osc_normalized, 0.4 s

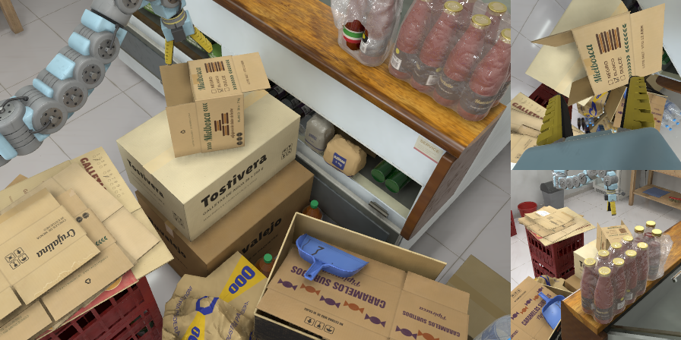R 233 695 1048, 11 17 -98, 53 82 21, 92. Camera 1146 54 1957, -43 43 -80, 70 72 1

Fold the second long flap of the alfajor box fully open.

[0.001, 0.003, -0.001, 0.000, 0.000, 0.000, -1.00]
